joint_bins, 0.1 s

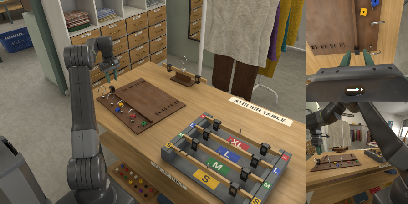R joints -46 50 47 0 84 -35, 559 421 123, 0 0 -100, -99 16 0, 38. Torso joints 343. Base. Camera -177 -564 834, 59 54 -59, 65 -76 -5

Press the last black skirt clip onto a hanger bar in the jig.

127 133 124 128 128 130 89 128 128 128 128
